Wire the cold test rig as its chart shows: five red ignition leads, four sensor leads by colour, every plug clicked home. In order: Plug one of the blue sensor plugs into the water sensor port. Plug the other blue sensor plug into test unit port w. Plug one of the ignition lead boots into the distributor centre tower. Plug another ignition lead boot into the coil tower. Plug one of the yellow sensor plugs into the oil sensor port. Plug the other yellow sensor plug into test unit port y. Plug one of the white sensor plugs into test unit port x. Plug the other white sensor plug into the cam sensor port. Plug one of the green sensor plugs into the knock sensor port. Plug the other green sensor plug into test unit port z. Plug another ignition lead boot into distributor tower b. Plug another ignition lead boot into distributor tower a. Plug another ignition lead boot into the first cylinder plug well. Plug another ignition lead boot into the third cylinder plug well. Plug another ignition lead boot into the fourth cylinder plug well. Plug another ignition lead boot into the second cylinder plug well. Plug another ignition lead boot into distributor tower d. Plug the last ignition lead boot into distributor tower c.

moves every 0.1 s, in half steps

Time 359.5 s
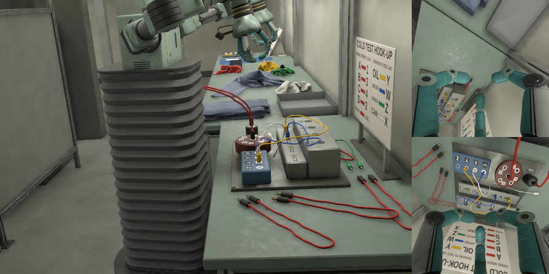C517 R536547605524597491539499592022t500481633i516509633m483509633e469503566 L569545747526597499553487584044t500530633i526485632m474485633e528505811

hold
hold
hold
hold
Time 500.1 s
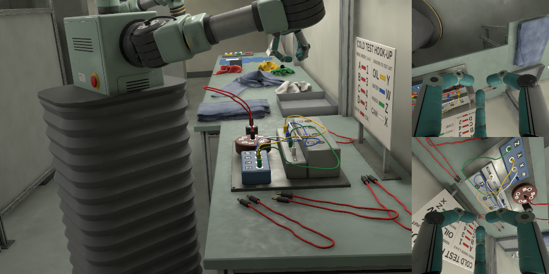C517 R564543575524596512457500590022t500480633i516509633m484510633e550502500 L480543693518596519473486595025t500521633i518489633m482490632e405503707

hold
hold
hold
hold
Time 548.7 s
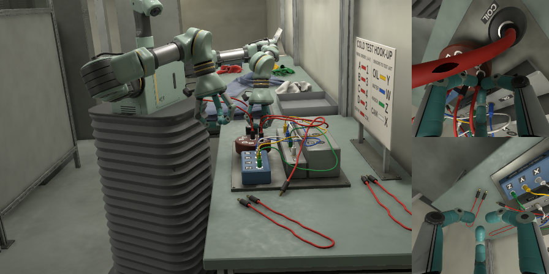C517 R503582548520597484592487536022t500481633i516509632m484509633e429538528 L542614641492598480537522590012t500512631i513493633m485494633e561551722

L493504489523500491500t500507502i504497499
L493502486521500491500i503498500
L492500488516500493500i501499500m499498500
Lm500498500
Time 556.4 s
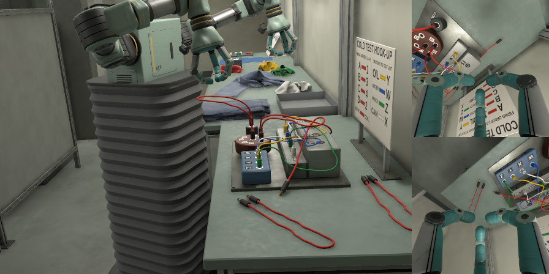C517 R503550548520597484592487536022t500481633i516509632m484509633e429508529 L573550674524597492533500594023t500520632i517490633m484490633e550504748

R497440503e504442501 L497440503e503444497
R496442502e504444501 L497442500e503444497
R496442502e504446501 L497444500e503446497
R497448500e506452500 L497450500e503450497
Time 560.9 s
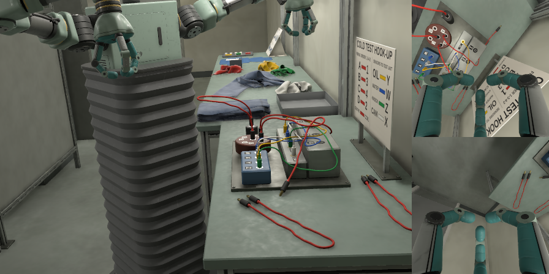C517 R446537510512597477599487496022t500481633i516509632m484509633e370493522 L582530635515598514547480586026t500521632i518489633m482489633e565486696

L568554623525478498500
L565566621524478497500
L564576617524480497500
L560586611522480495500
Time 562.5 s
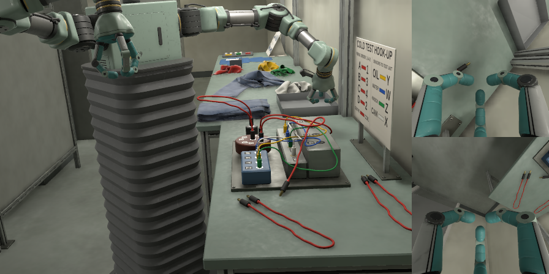C517 R446537510512597477599487496022t500481633i516509632m484509633e370493522 L612606691508582557513443581026t500521632i518489633m482489633e568517703

L505652512504496495500e513586422
L501630508
L496600505
L496556502498500499500
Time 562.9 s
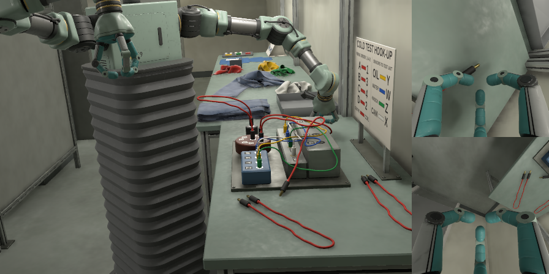C517 R446537510512597477599487496022t500481633i516509632m484509633e370493522 L613627693508581558511441580026t500521632i518489633m482489633e569529692

R496498502 L497524500
hold
L497498500
hold
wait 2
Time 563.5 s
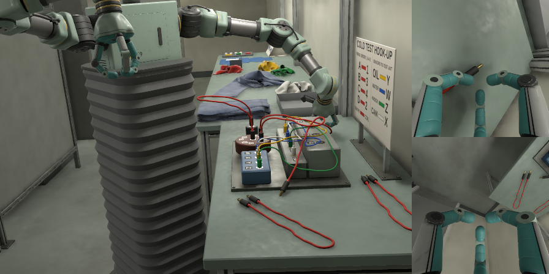C517 R446537510512597477599487496022t500481633i516509632m484509633e370493522 L613629693508581558511441580026t500521632i518489633m482489633e569531690

L497480500
L497464495500502500500
L494446476500508500500
L490442460500512500500
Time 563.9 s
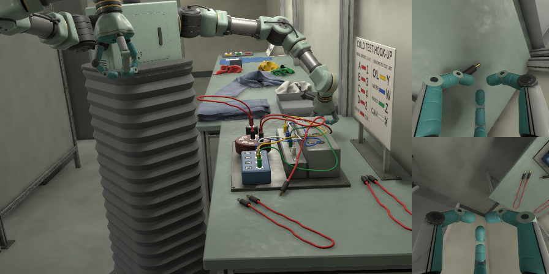C517 R446537510512597477599487496022t500481633i516509632m484509633e370493522 L613625692509581558512441580026t500521632i518489633m482489633e569529692

L489464454500514500500
L491492464500512500500
L493510478
hold
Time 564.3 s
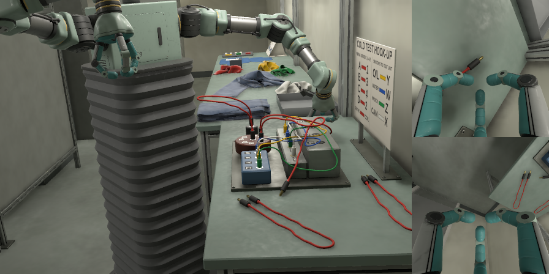C517 R446537510512597477599487496022t500481633i516509632m484509633e370493522 L612622685513581557518442579026t500521632i518489633m482489633e570527692

hold
hold
hold
hold
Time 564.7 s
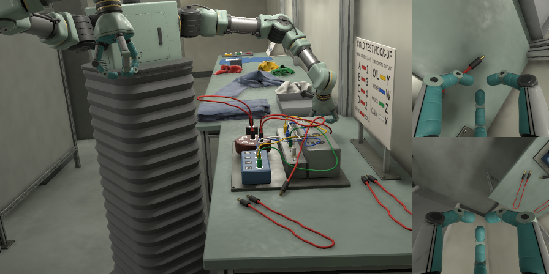C517 R446537510512597477599487496022t500481633i516509632m484509633e370493522 L612623685513581557518442579026t500521632i518489633m482489633e570527691

L495510512
L492526522501498498500
L488538532
L486542535500498500500
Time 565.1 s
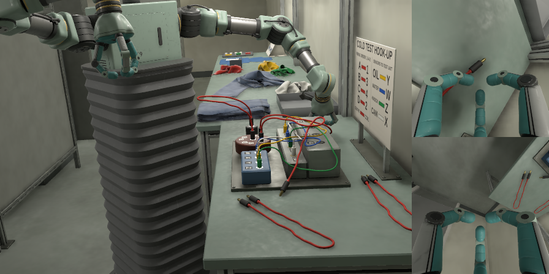C517 R446537510512597477599487496022t500481633i516509632m484509633e370493522 L611626687513581557517441579026t500521632i518489633m482489633e569529691

L486542538500498500500
L486542535
L491538526500498500500
L494534516
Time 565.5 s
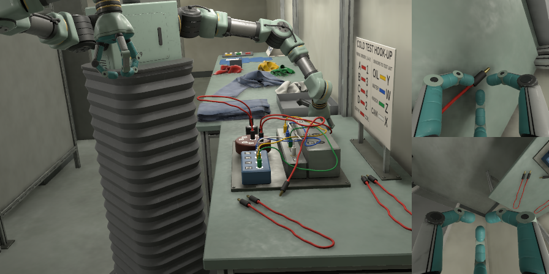C517 R446537511512597477599487496022t500481633i516509632m484509633e370493522 L609634693512581558517441579026t500521632i518489633m482489633e568533692

L498524509
L497514503t500496500i496503500m504503500
L497506500t500495500m505503500
L496506502t500495500i495502500m505502500
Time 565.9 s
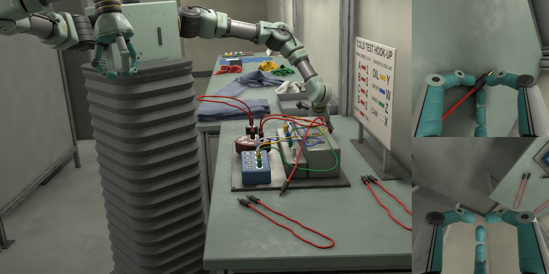C517 R446537510512597477599487496022t500481633i516509632m484509633e370493522 L609637694512581558516441579019t500518632i516492633m484492633e568535691

L497508503t500501500i495502500m505501500
Lt500500499i498500498m503500498
L499510502t500497498i495501496m505502496
L497512503i496500497m505500497
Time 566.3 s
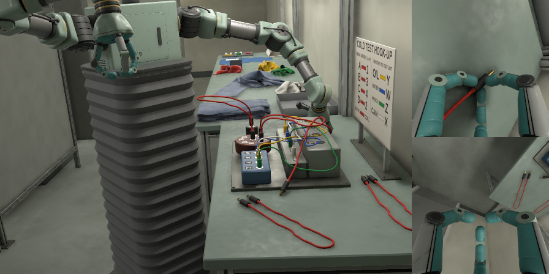C517 R446537510512597477599487496022t500481633i516509632m484509633e370493522 L609637694512581558516441579017t500518632i514494632m486494632e568536690

Lm504500498
L497508503i496500499
L497502503
L497492503
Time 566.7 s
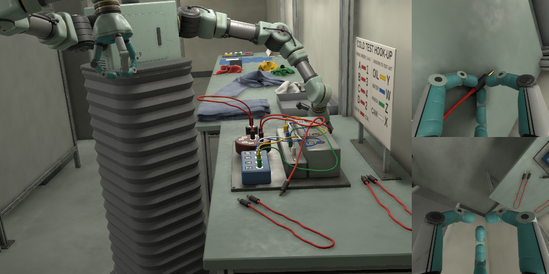C517 R446537510512597477599487496022t500481633i516509632m484509633e370493522 L609637694512581558516441579016t500518631i514494632m486494632e568536690

L497478503
L497466503
L497452500i495501497m505501497e504468514
L496448502i494502497m506502497
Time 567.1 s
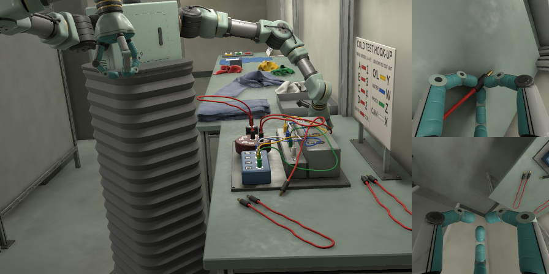C517 R447537510511597477599487496022t500481633i516509632m484509633e370493522 L609633694512581558517441579014t500515631i514493632m486494632e568533693

L496450499t500498499i494502496m507502496
L496460502i493502496m507503496
L497474500m508503495
Lt500498499i492503495m509503495
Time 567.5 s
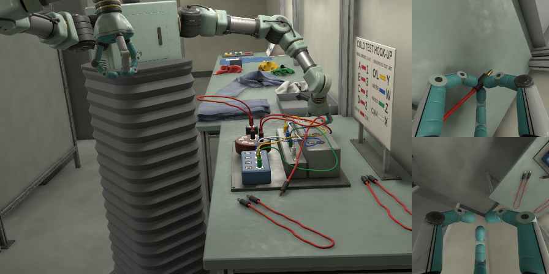C517 R446537510512597477599487496022t500481633i516509632m484509633e370493522 L609627694512581558517441579013t500514630i514494632m486494632e568528696

Lt500497499i491503495m510503494
Li490503494
Lt500497499m511504493
Li489504493
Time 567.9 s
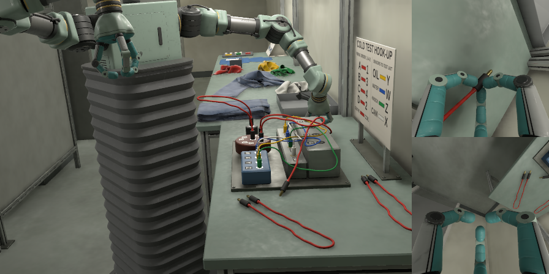C517 R446537510512597477599487496022t500481633i516509632m484509633e370493522 L609627694512581558517441579012t500513630i514494632m487494632e568528696

L497484500t500497498i488504492m512505491
L497466497500504503500i487504492m513505491
L495442493502512513500m513504491
L492422485505526525500
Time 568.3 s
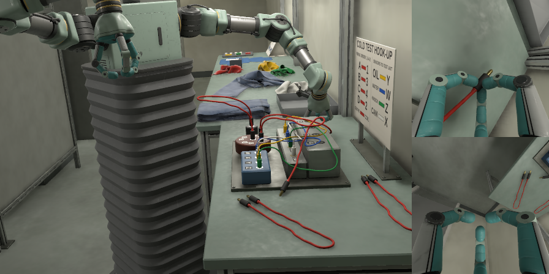C517 R446537510512597477599487496022t500481633i516509632m484509633e370493522 L609623693511581558519441579011t500512628i514495632m487495632e568526698

L488414477507538538500t500498500
L485416469508544546500
L481426463508548549500
L481434458507548551500t500499500m514503490
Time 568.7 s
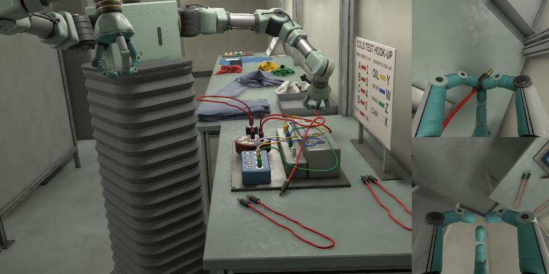C517 R446537510512597477599487496022t500481633i516509632m484509633e370493522 L607610689506581559548446569011t500512629i513495632m486495632e568521700

L479444453505548549500
L478450452504548551500i487503491
L476458451504548551500
L475462450504548551500m515503490
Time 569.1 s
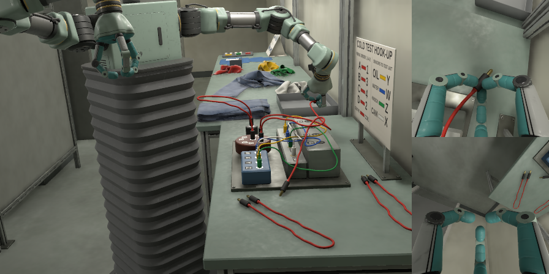C517 R446537510512597477599487496022t500481633i516509632m484509633e370493522 L604602682499580560578463550011t500512629i513495631m486495632e569519697

L476466448501548551500t500499501
L476470448501548551500e511490447
L476474445499548551500i486502491m515502490
L476478445499548551500
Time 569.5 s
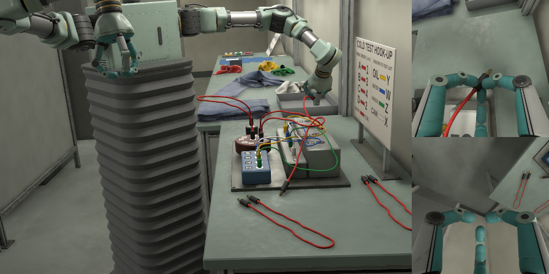C517 R446537510512597477599487496022t500481633i516509632m484509633e370493522 L600597673493579561596488526011t500512629i513494632m486495632e571518690

L474480447497548553500
L474484447497548553500
L474486447494548553500
L474488447494546553500t500500501
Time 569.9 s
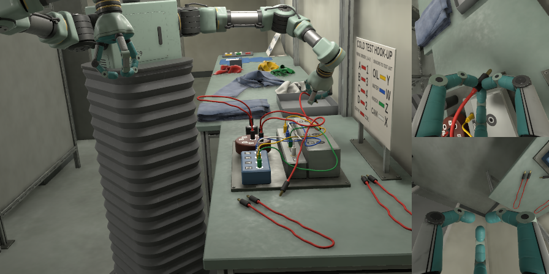C517 R446537510512597477599487496022t500481633i516509632m484509633e370493522 L597595664487577563599517500011t500511629i513494632m486495632e572518682

L476492448492546553500
L476494448492546553500m516502489
L476496451492546553500
L476500451492546553500t500501501
